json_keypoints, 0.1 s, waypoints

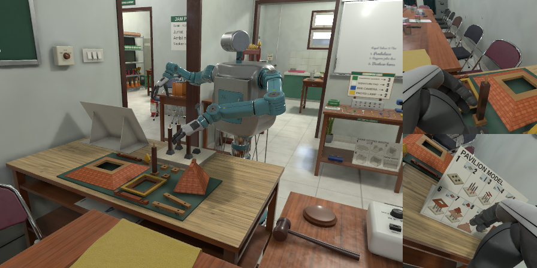R 325 -460 276, 0 0 -100, 100 0 0, 96, tips 15 -12 123, 21 106 124, 4 106 125. L 617 105 179, 24 -66 -71, -94 -35 0, 34, tips 15 -22 125, 21 -72 126, 4 -72 125. Base. Camera 1362 1096 592, -64 -71 -30, -74 67 2
{"right": {"points": [325.4, -459.8, 396.0, 267.4, -460.0, 276.0, 383.4, -459.9, 275.9], "thumb": [15.0, -12.0, 123.1], "index": [21.2, 105.6, 124.3], "middle": [4.0, 106.3, 125.3]}, "left": {"points": [588.3, 184.2, 264.0, 591.9, 95.6, 178.7, 642.6, 114.5, 178.4], "thumb": [15.0, -22.4, 124.5], "index": [21.3, -71.6, 125.7], "middle": [3.9, -71.6, 125.2]}, "base": [0.0, 0.0, 0.000]}

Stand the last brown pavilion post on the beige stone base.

{"right": {"points": [325.3, -459.9, 395.1, 267.3, -460.1, 275.1, 383.3, -460.0, 275.1]}, "left": {"points": [687.1, 178.3, 244.4, 689.7, 89.0, 159.8, 740.9, 107.1, 159.8], "thumb": [15.1, -22.2, 124.5], "middle": [3.9, -71.7, 125.2]}, "base": [-0.2, 0.1, 0.000]}
